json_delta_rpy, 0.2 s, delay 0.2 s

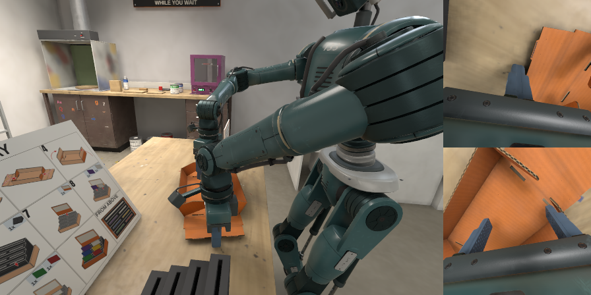R 446 17 53, 0 0 -100, -43 -90 0, 93. L 398 301 15, -1 -1 -100, 17 -98 0, 0. Base. Camera 372 702 399, 4 -93 -36, -100 -5 2

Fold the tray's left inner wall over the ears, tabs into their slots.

{"right": {"position": {"x": 3.0, "y": -19.3, "z": 6.3}, "rotation": {"roll": 0.0, "pitch": 0.0, "yaw": -18.3}, "grip": 0.94}}
